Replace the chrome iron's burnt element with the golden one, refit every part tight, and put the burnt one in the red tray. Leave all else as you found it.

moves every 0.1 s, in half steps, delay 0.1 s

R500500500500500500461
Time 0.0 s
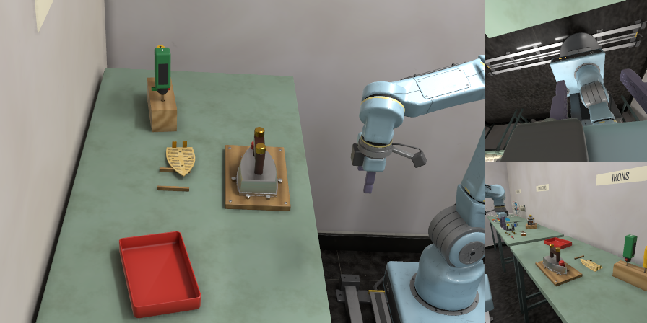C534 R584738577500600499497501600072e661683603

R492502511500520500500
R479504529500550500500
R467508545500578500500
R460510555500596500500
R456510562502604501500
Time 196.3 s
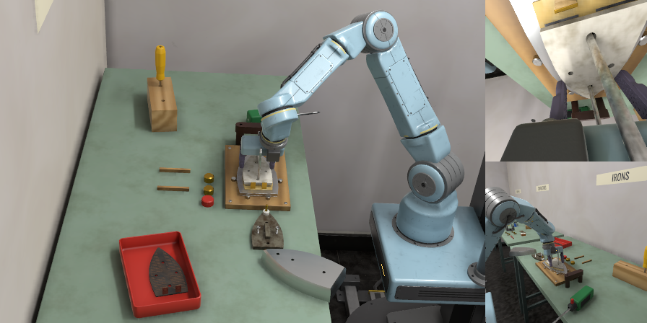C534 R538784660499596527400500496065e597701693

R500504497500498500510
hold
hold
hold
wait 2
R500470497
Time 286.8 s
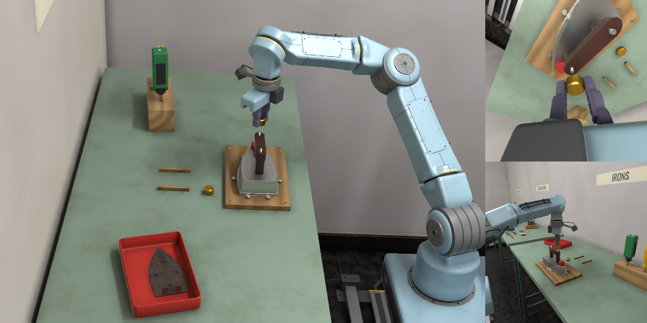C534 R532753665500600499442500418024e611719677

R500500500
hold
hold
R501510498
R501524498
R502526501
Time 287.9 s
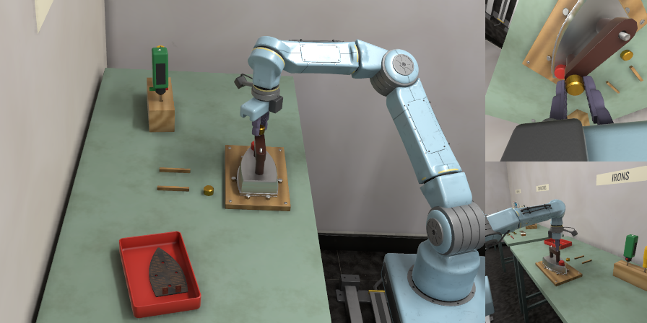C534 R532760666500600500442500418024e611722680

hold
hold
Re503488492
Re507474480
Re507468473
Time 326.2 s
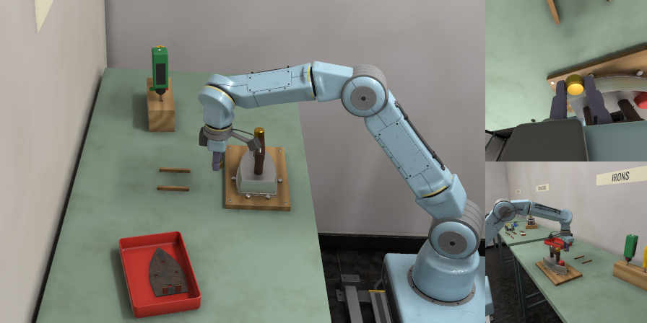C534 R505772640500600500501500600024e585707630

R536466508500402500500
R533468509498404499500e536482521
R533468509498404499500e536482521
R536466508500404500500e537482517
R533466506500406500500e536482511
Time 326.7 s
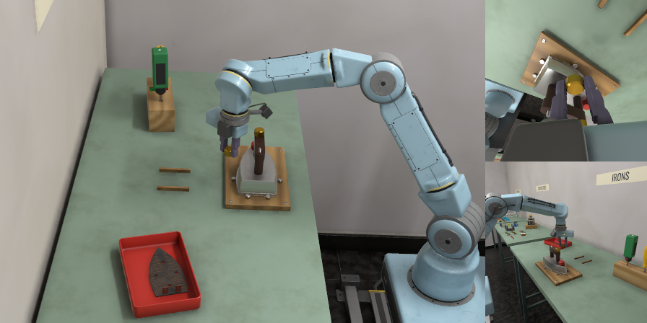C534 R515763643500600500420500560024e595701635

R533468509498404499500
R533468509498404499500
R534468507500404500500
R534468507500408500500
R533468509498410499500
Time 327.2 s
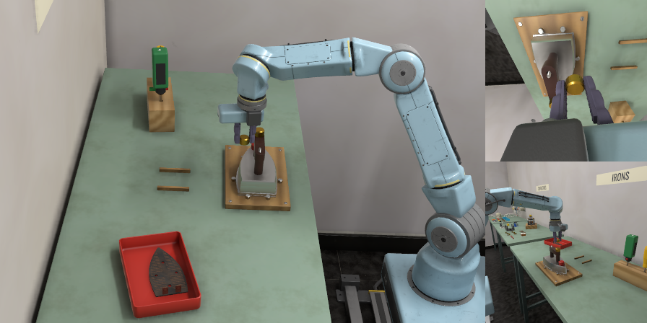C534 R525753645500600500406500465024e607695638

R524478508500430497500
R512492504501458498500
R506500502500476500500
R508500503498480499500e509504521
R507500500498480499500e508512543
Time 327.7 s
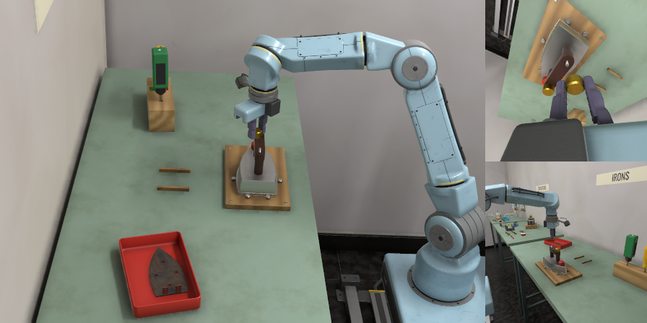C534 R530749646500600500432500426024e611694638

R506500502500480500500e510520559
R507500500500480500500e507528569
R507500500500480500500e503540578
R506500502500478500500e495554590
R503506502500486500500e492550573
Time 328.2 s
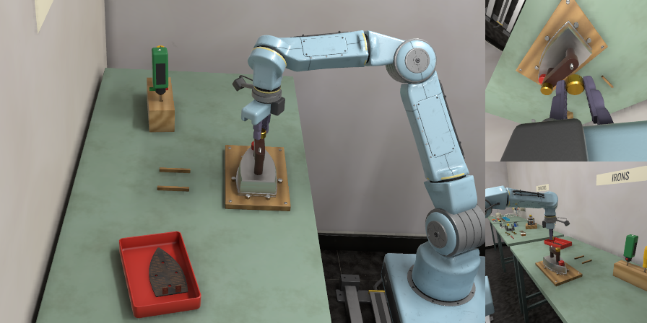C534 R532749647500600500450500413024e612704660

R502520501499494502500
R501522496
hold
hold
R500500500
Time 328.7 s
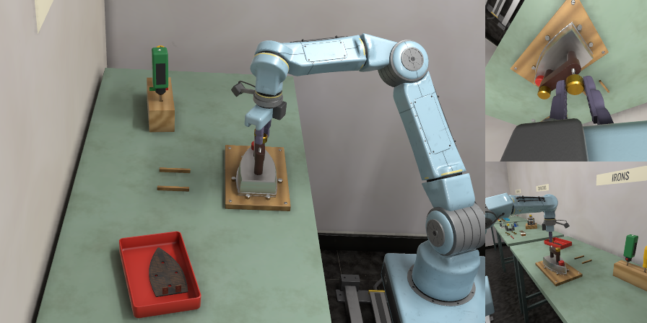C534 R532753647500600500454500411024e612708665

hold
R499510502
R496524502
R496528502
R497522500e496512512
R500514500e497510510
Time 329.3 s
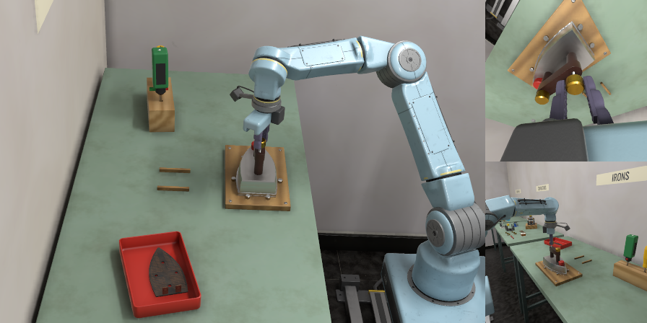C534 R532757647500600500454500411024e611709666

R500512500e497508508
R500508500
R500504500
hold
hold
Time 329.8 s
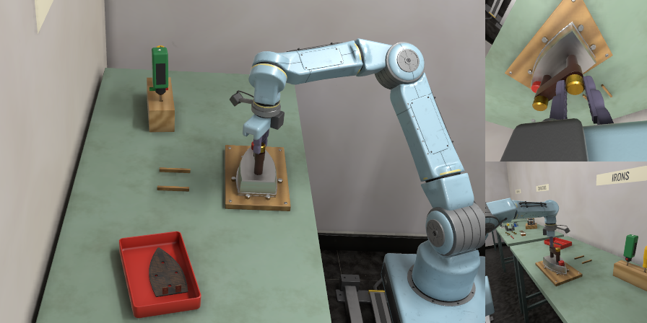C534 R532759647500600500454500411024e611711668

R504502498501530498500
R505502496501562498500
R507502493501586498500e512460452
R507504490501600498500e516432413
R507502490503606500500e511440412
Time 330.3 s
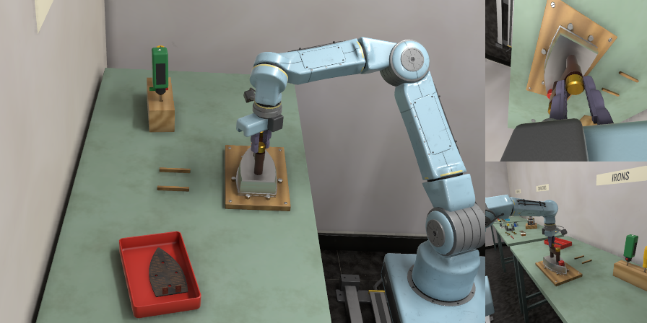C534 R533759646500600499412500453024e613702658

R504502491503604500500e506464440
R503502490500602500500
R500502490500602500500
R497502490501602498500
R496502492501602498500
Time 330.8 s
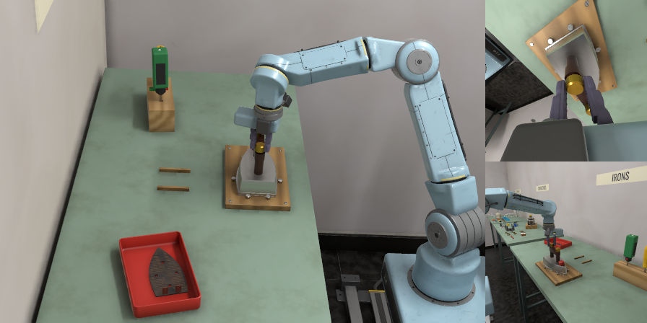C534 R533759643500600500407500538024e614697648

R495502494502602501500e493494475
R494502495502602501500e492496480
R492502497503604500500e488496479
R491502499503606500500
R490502500502606501500
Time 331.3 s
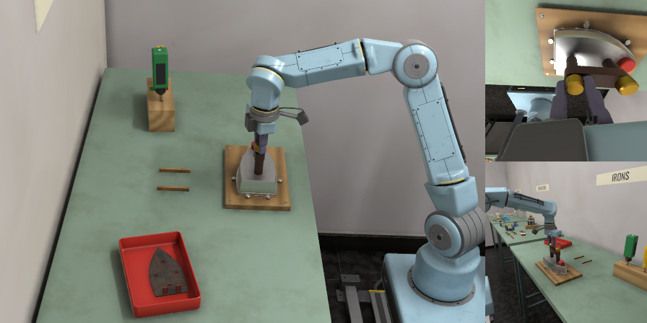C534 R531760641500600500480500598024e611695641

R490502503502606501500
R492502504503606500500
R493502507501606498500e489500487
R494502508500604500500e491502491
R496502509503606500500e491500489
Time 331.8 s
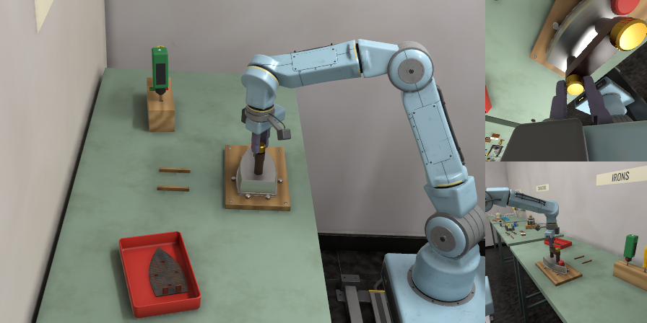C534 R528760642500600499578500563024e608694636

R497502510503606500500
R499502512500606500500
R502502511500606500500
R503502512503606500500
R506502512503606500500
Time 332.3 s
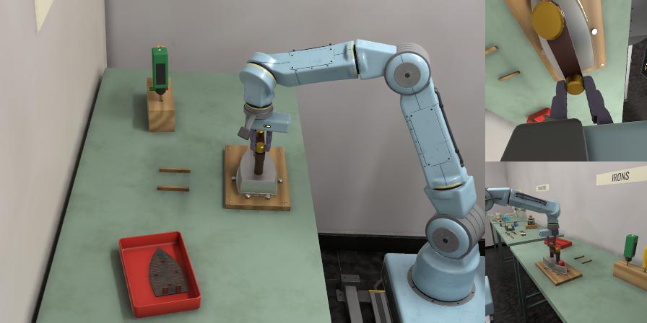C534 R527760645500600500595500468024e606694631

R507502510502606501500
R510502510500604500500e504496491
R511502508502604501500e506496492
R511502505502606501500
R512502504502606501500
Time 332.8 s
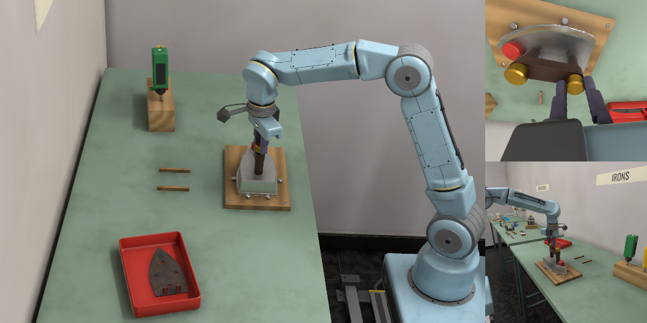C534 R529760647500600499533499406024e607693629

R512502501503594500500
R509500501503566500500
R506500502503538500500
R504500501503528500500
R504500501503526500500
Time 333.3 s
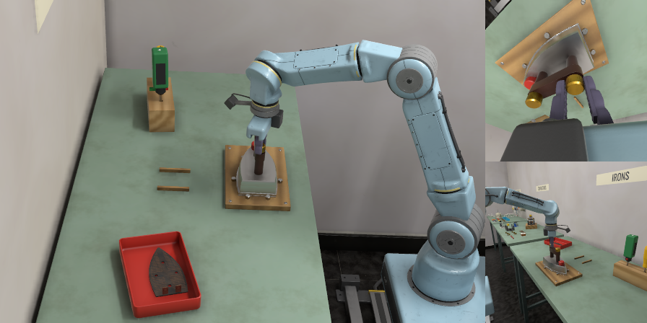C534 R531760647500600499469499405024e607692625

R504500501503526500500
R504502501503526500500
R504502501503526500500
R504502501501526498500e497498483
R504502501501526498500
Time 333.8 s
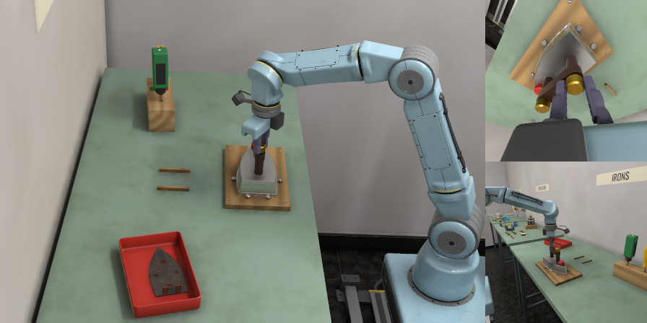C534 R532760647500600499444499417024e607691622

R504502501501522498500
R504502501501520498500
R504502501501522498500
R504502501501522498500e476508444
R504502501501520498500e477510446
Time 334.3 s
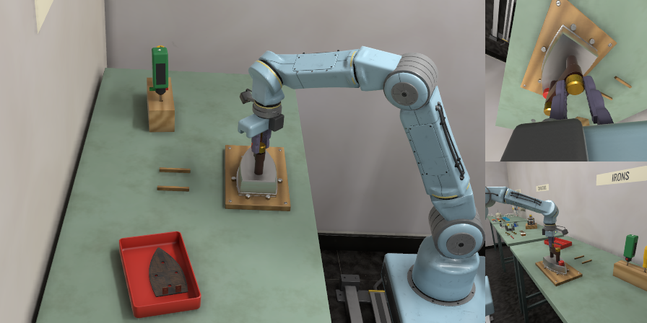C534 R532760646500600499429499430024e605692613

R504500501501518498500e480512456
R503500502503512500500
hold
hold
R502500501501498498510
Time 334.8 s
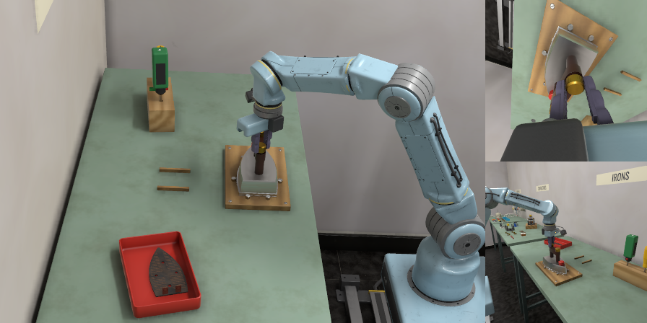C534 R533760646500600499421500438024e601693604

R502500501501498498507
hold
hold
R499500502500494500500
R499500504500470500500e491504491
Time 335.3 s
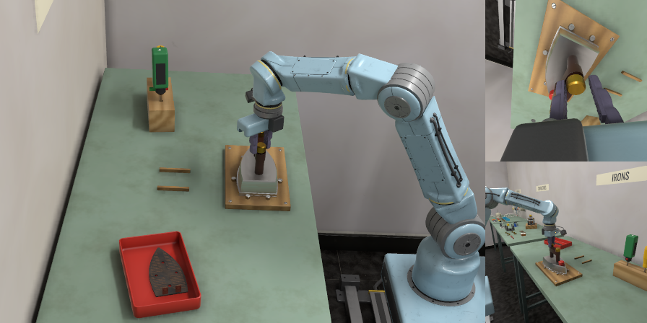C534 R533760646500600500422500437031e601693604

R497500508500442500500
R491500506500418500500
R490500507498402499500
R488502503498396499500
R486500502500396500500
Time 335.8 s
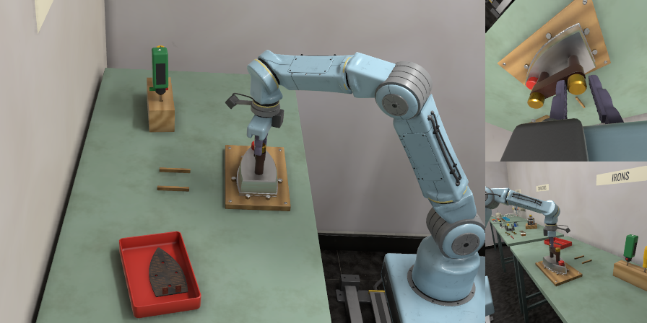C534 R531760648501600500480500402031e600694607

R487500498500394500500
R487500493498392499500
R489500495498392499500
R490500493498390499500
R493500490498388499500
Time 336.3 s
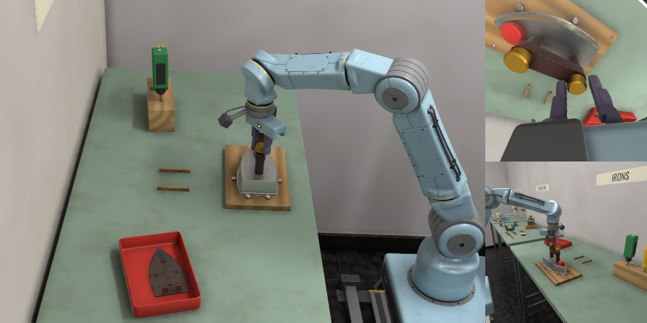C534 R528760647500600500573500432031e600694612

R495500487498390499500
R498500486500390500500
R499500487500390500500
R502500487498390499500
R507500487498392499500
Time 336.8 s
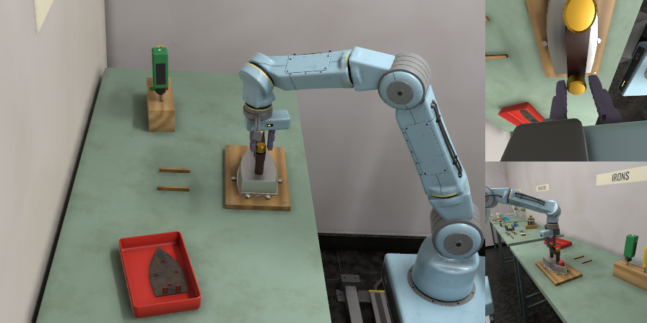C534 R527760643500600500595500530031e602693616

R508500489500394500500
R509500491500396500500
R510502493498396499500
R512500497498398499500
R513498499500398500500
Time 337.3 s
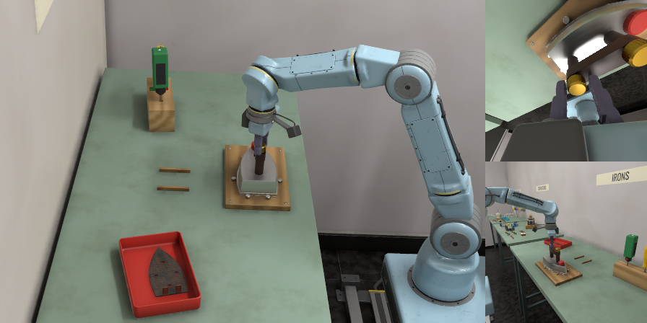C534 R529760641501600500526500597031e605692619

R512500501500398500500
R513500502498398499500
R511500505498400499500
R510500507500400500500
R509500509500400500500
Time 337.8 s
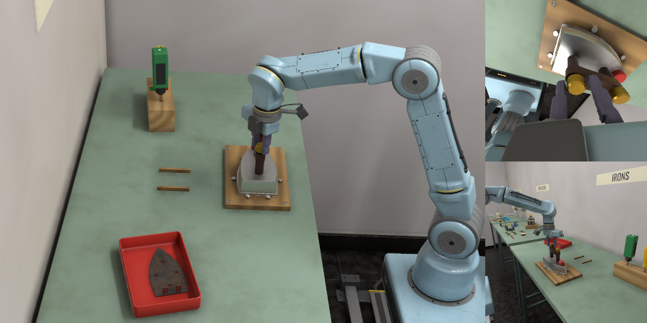C534 R532760642501600500436501577031e609691622

R507500510500402500500
R505500511498410499500
R502500511498410499500e506502526
R501500513498404499500
R498500513498402499500
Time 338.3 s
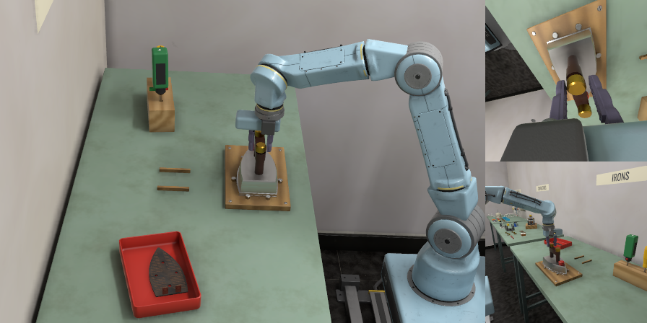C534 R534760644501600500400501496031e611691627

R495500511498400499500
R495502511498400499500
R494502508500422500500e501508530
R493502503500454500500e505512545
R496500502498472499500e507518559
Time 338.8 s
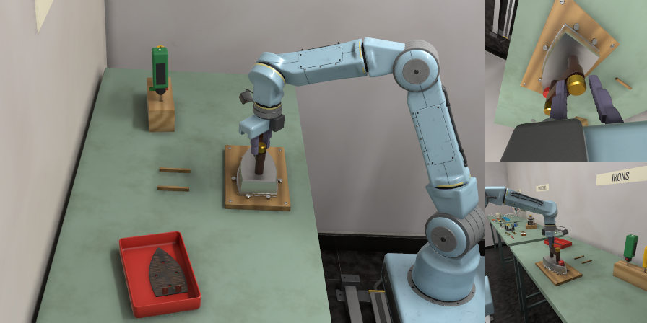C534 R533760647501600501435501424031e611692633

R496500499498476499500e507522569
R496500499500476500500e505528575
R496500499499478502469e504534574
R498498499499488502500e503524547
R500500500500496500500
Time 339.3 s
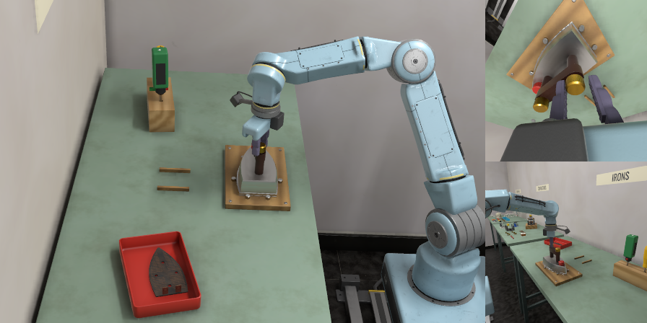C534 R532760647500600500453500412028e612699652

R500500497
hold
hold
R501500498500504500500
R502500497500530500500
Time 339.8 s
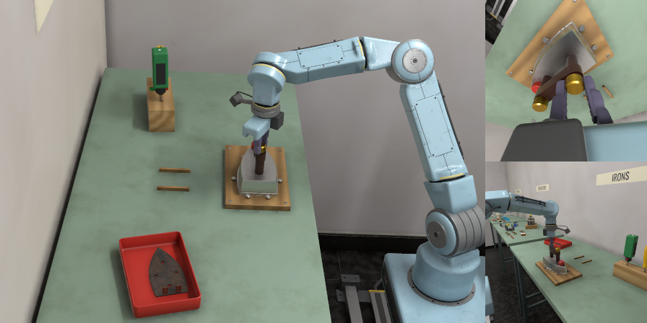C534 R532760647500600500454500411024e612700654

R506500495500558500500
R506500492502580501500
R507500490502594501500
R504500488502600501500e503486475
R502500487500600500500
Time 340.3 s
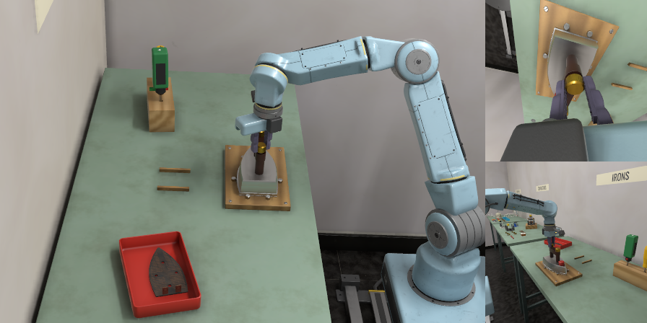C534 R533760646500600500405500468024e614696647

R499500487500602500500
R498500486502602501500
R497500488502600501500
R494500488502602501500
R491500489502602501500
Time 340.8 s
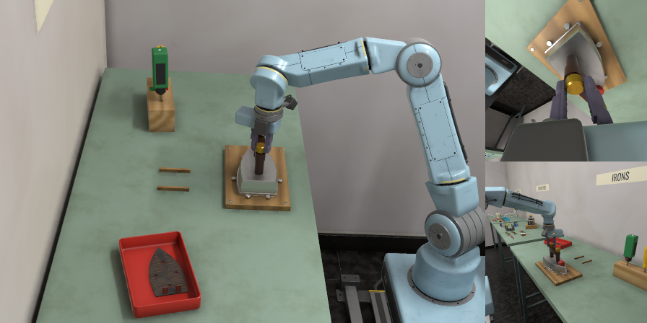C534 R533760643501600500419501559024e613693640

R489500492502602501500e490500483
R487500493502600501500e491500486
R488500496502602501500e489500485
R487500498502604501500
R486500502503604502500
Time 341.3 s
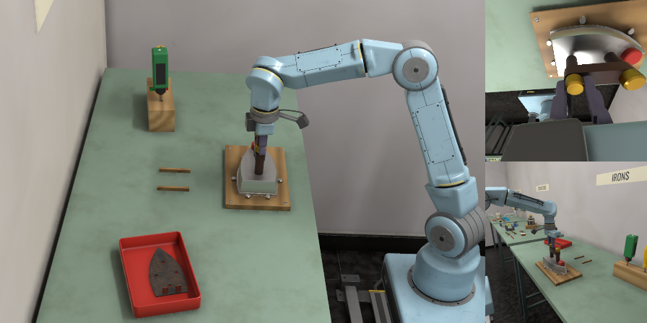C534 R531760641501600499494501600024e611693636

R487500505503606502500
R488500506502606501500
R489500509503606500500
R490500510503606500500
R493500513503606500500e491502491
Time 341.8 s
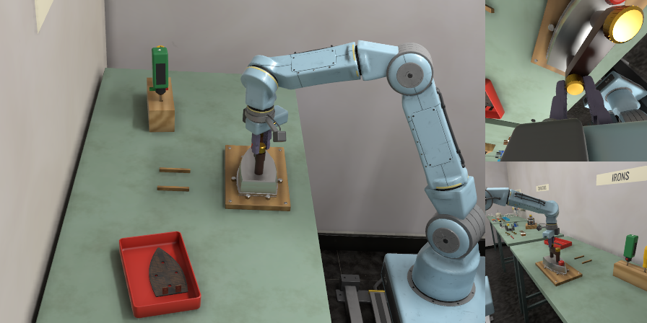C534 R528760642501600499581500559024e607693631

R495498514503606500500e495500494
R498498513503606500500e494500491
R499498514503604500500
R504498515503608500500
R505498513503606500500
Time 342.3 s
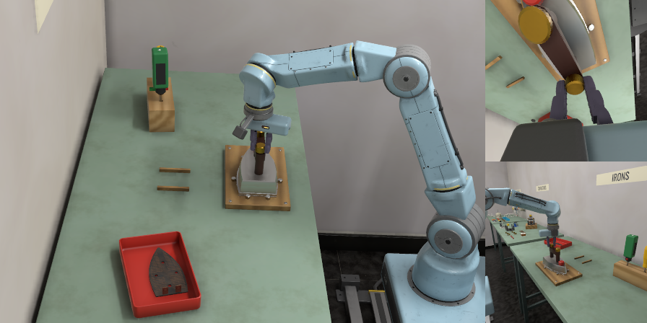C534 R527760645500600499593499464024e606693629

R509498511503604500500
R510498510502606501500
R511498508502606501500
R513498507502606501500
R513498502502606501500e508494489
